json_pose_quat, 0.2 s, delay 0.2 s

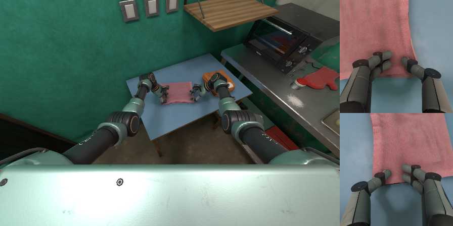R 658 -165 26, 17 51 -84, 98 -3 18, 20, tips 0 -19 146, 12 18 147, -12 18 147. L 639 29 27, 11 -41 -90, -99 4 -14, 18, tips 0 18 145, 12 -17 147, -12 -17 147. Base. Head 0 60. Camera 122 -1 715, 50 0 -87, 0 -100 0
{"right": {"position": [0.658, -0.165, 0.026], "rotation": [0.123, -0.674, -0.685, -0.250], "gripper": 0.020, "thumb": [0.000, -0.019, 0.146], "index": [0.012, 0.018, 0.147], "middle": [-0.012, 0.018, 0.147]}, "left": {"position": [0.639, 0.029, 0.027], "rotation": [0.102, 0.666, -0.713, 0.193], "gripper": 0.018, "thumb": [0.000, 0.018, 0.145], "index": [0.012, -0.017, 0.147], "middle": [-0.012, -0.017, 0.147]}, "base": [0.000, 0.000, 0.000], "head": [-0.001, 1.048]}

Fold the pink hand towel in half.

{"right": {"position": [0.658, -0.164, 0.023], "gripper": 0.022, "index": [0.012, 0.018, 0.146]}, "left": {"position": [0.640, 0.028, 0.027], "thumb": [0.000, 0.018, 0.146]}, "head": [-0.003, 1.049]}
